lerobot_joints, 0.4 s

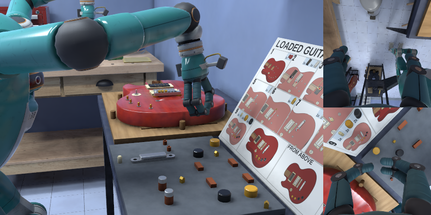R joints 106 79 -66 96 -96 93 -8, 580 -339 932, 19 -17 -97, -65 -76 0, 13, tips 0 -16 129, 12 14 130, -12 15 131. L joints 112 121 -63 121 -63 102 -59, 340 417 1026, 1 0 -100, 0 -100 0, 126, tips 0 75 145, 12 -74 147, -12 -74 147. Torso joints 380. Base. Camera 287 -1158 1209, 21 93 -29, 98 -22 0
{"right_j1.pos": 106.0, "right_j2.pos": 79.3, "right_j3.pos": -66.3, "right_j4.pos": 96.0, "right_j5.pos": -95.8, "right_j6.pos": 93.3, "right_j7.pos": -8.0, "right_grip.pos": 10, "right_thumb_x.pos": 0.0, "right_thumb_y.pos": -15.6, "right_thumb_z.pos": 129.3, "right_index_x.pos": 11.5, "right_index_y.pos": 14.2, "right_index_z.pos": 130.5, "right_middle_x.pos": -11.5, "right_middle_y.pos": 14.7, "right_middle_z.pos": 130.9, "left_j1.pos": 112.2, "left_j2.pos": 121.3, "left_j3.pos": -62.7, "left_j4.pos": 120.7, "left_j5.pos": -62.7, "left_j6.pos": 102.2, "left_j7.pos": -59.3, "left_grip.pos": 100, "left_thumb_x.pos": 0.0, "left_thumb_y.pos": 75.1, "left_thumb_z.pos": 145.4, "left_index_x.pos": 11.5, "left_index_y.pos": -74.1, "left_index_z.pos": 146.5, "left_middle_x.pos": -11.5, "left_middle_y.pos": -74.1, "left_middle_z.pos": 146.5, "t1.pos": 379.6, "forward.pos": 0.0, "left.pos": 0.0, "turn_left.pos": 0.0}

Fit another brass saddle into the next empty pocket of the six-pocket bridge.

{"right_j1.pos": 100.8, "right_j2.pos": 82.1, "right_j3.pos": -67.7, "right_j4.pos": 89.3, "right_j5.pos": -98.8, "right_j6.pos": 90.2, "right_j7.pos": -4.6, "right_grip.pos": 11, "right_thumb_x.pos": 0.0, "right_thumb_y.pos": -15.6, "right_thumb_z.pos": 129.2, "right_index_x.pos": 11.5, "right_index_y.pos": 13.9, "right_index_z.pos": 130.6, "right_middle_x.pos": -11.5, "right_middle_y.pos": 14.6, "right_middle_z.pos": 131.0, "left_j1.pos": 112.2, "left_j2.pos": 121.3, "left_j3.pos": -62.7, "left_j4.pos": 120.7, "left_j5.pos": -62.7, "left_j6.pos": 102.2, "left_j7.pos": -59.3, "left_grip.pos": 100, "left_thumb_x.pos": 0.0, "left_thumb_y.pos": 75.1, "left_thumb_z.pos": 145.4, "left_index_x.pos": 11.5, "left_index_y.pos": -74.1, "left_index_z.pos": 146.5, "left_middle_x.pos": -11.5, "left_middle_y.pos": -74.1, "left_middle_z.pos": 146.5, "t1.pos": 379.6, "forward.pos": 0.2, "left.pos": 0.1, "turn_left.pos": 0.0}
